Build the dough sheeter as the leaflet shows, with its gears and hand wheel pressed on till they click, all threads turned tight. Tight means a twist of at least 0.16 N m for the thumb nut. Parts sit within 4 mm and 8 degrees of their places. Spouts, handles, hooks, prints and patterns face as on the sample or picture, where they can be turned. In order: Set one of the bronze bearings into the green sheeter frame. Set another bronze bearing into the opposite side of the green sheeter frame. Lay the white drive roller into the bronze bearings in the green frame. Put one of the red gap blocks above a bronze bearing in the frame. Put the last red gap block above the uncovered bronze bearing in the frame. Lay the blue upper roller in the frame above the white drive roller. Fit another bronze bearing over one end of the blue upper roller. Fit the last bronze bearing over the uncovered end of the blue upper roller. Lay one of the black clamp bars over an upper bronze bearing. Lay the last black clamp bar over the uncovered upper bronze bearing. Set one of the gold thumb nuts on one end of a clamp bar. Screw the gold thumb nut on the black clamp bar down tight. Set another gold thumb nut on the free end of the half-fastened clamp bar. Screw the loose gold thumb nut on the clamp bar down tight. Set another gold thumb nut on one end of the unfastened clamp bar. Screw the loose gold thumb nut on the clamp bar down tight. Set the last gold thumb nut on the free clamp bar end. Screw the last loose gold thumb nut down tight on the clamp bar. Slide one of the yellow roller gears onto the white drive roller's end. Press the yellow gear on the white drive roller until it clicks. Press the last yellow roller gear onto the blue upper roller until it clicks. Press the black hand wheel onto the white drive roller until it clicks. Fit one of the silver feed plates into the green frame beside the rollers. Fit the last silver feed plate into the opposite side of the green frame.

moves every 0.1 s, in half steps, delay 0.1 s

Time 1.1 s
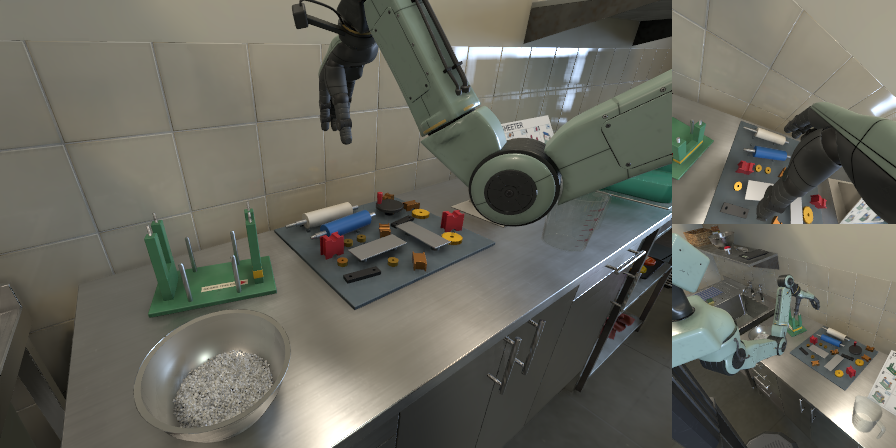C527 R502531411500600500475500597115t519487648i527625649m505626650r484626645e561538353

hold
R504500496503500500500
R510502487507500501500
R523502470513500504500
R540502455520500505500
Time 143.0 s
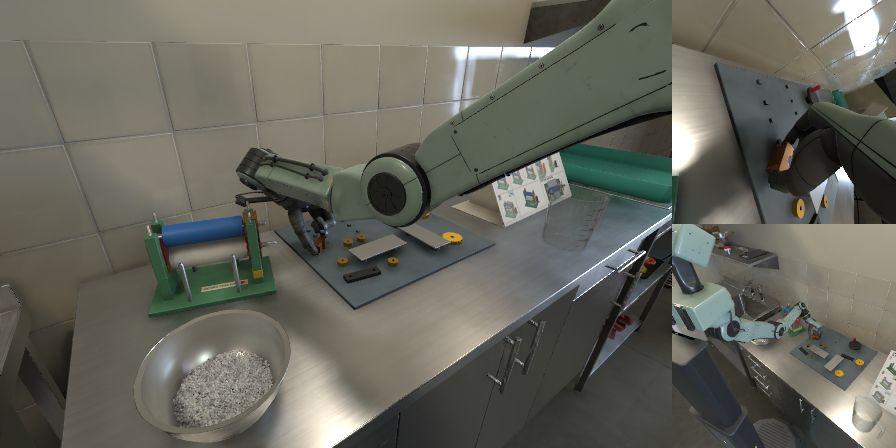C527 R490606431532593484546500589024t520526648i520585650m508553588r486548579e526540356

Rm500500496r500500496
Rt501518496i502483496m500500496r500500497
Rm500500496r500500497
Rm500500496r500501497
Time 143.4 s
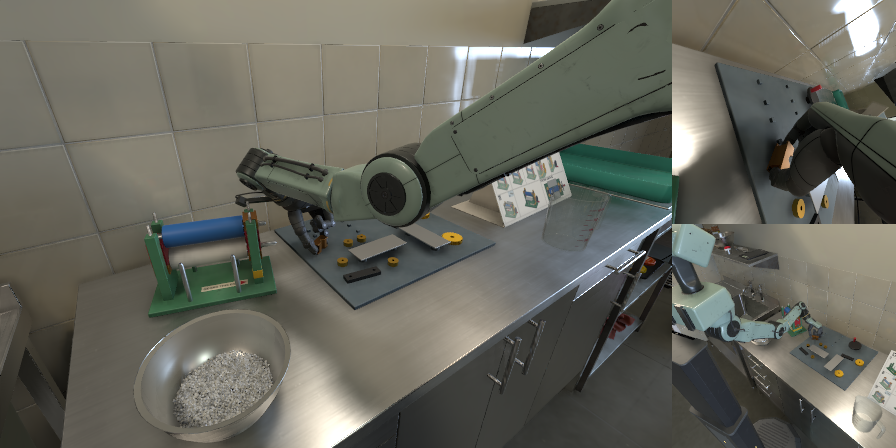C527 R490606431532593484545500589019t520529648i520583649m508552583r486549574e526540356

R500498500
R500490500m500500496r500501497
R500480500
R500466500m500501497r500501497
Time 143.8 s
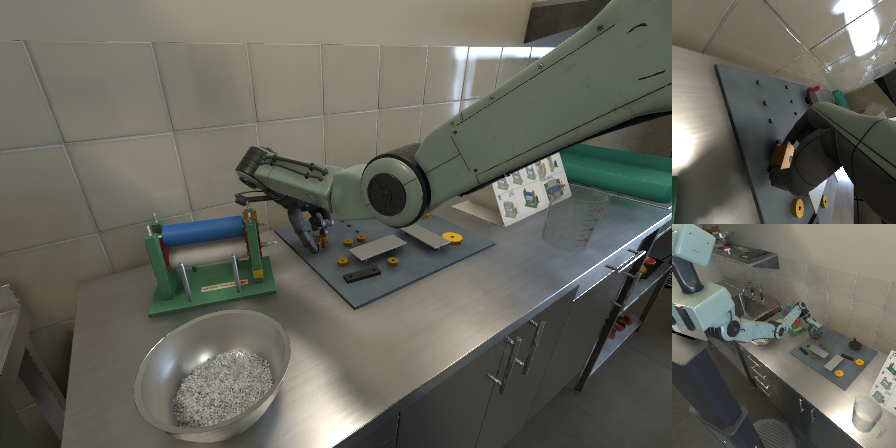C527 R490604432532593484545500589019t520529648i520583649m508552579r486550571e526540356

R500452500
R492434504506498502500
R488418506512496504500m500501499r500501499
R488404504517494507500
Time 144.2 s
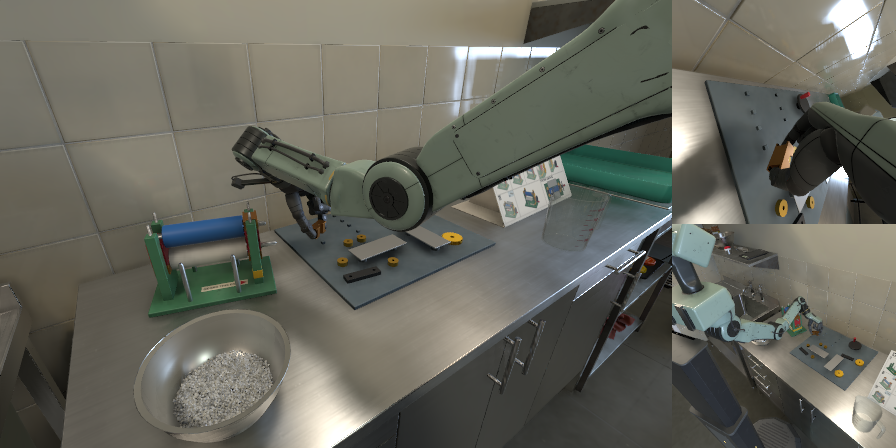C527 R488593432531594487544498590020t520529648i520583649m508553577r486551568e526541355

R490394500519494508500
R493406493516490511500
R499428484514486515500
R501456478512482518500
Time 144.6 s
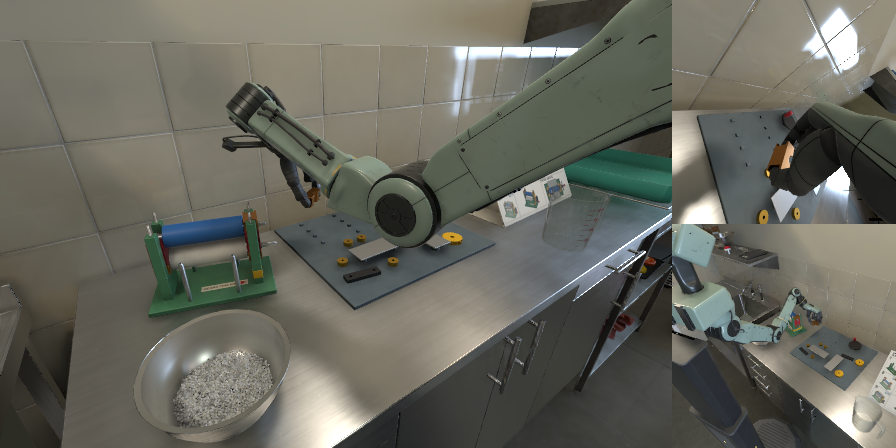C527 R486572432523597502539489592020t520529648i520583649m508554576r486551568e528545351

R494506474504470522500
R487558466496458527500
R481590455491454533500
R477596445486456537500
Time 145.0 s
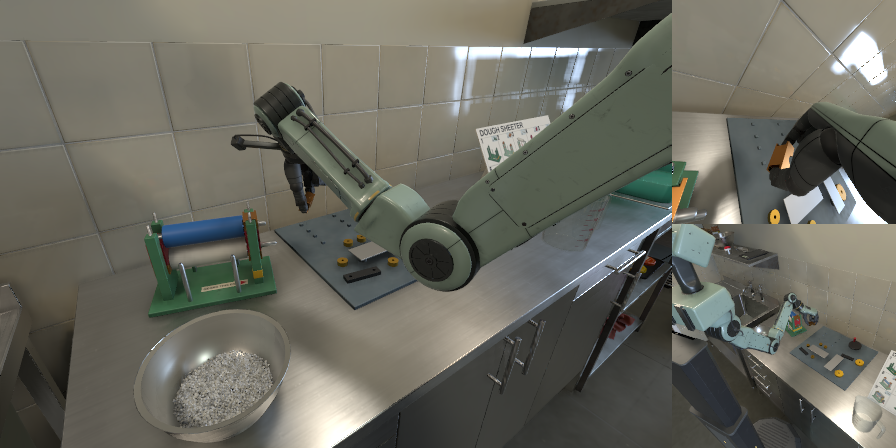C527 R483577426503600506516493598020t520529648i520583649m508554576r486551568e538557343

R478590431487460540500
R478578421486464544500
R483560410485468548500
R491538405486474551500
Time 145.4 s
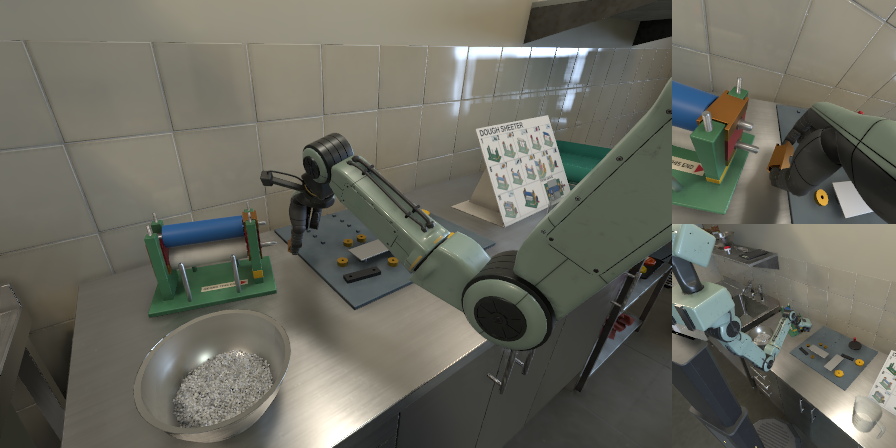C527 R477595410473596493487503599020t520530648i520583649m508554576r486551568e557569331

R497516403485480556500
R503502405485484556500
R509500411486488554500
R514508424489494551500
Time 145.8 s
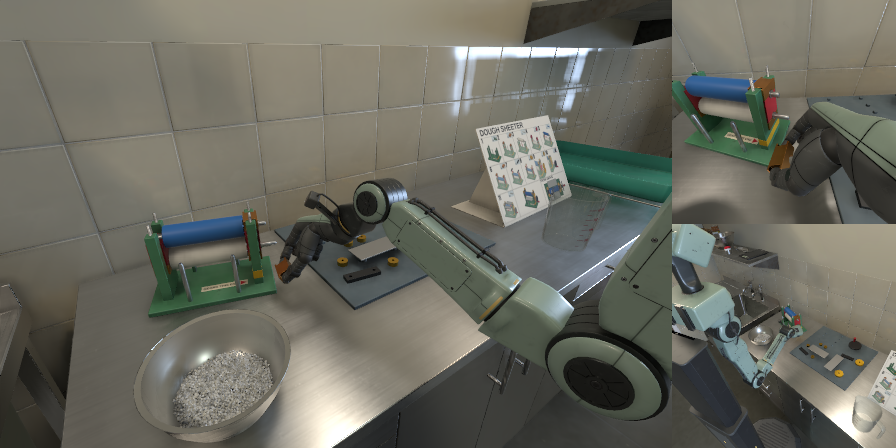C527 R475597388440577479470504595020t519530648i520583649m508554576r486551568e577576314

R515532454493500534500
R514550480497502518500
R506548495
R501538498
